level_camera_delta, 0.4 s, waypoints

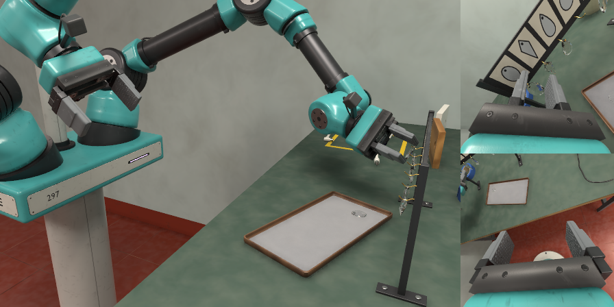R -193 143 596, 66 69 -28, -54 19 -82, 94. L 339 243 710, 57 16 -81, -56 79 -24, 32. Camera 377, 0 34 94, 100 0 0

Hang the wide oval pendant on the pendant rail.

R500500500 L500501500500500499510
